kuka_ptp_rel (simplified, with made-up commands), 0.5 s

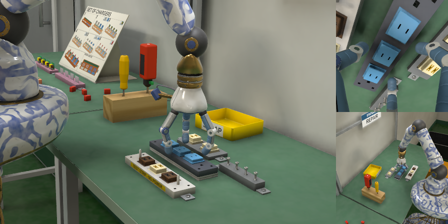R joints 50 40 -5 113 6 28 -34, 310 -339 43, 0 1 -100, 91 -42 -1, 83, tips 0 -50 147, 43 25 146, -42 25 146. Torso joints 589. Base. Camera -674 -937 467, 80 53 -28, 56 -83 3

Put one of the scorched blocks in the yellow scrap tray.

PTP_REL {A1 0.14, A2 -1.72, A3 -0.14, A4 1.05, A5 -0.18, A6 0.64, A7 -0.15}
GRIP(80.9)
SET_thumb({thumb_x 0.0, thumb_y 3.2, thumb_z 0.0})
SET_index({index_x -2.5, index_y -1.9, index_z 0.1})
SET_middle({middle_x 2.4, middle_y -2.1, middle_z 0.0})
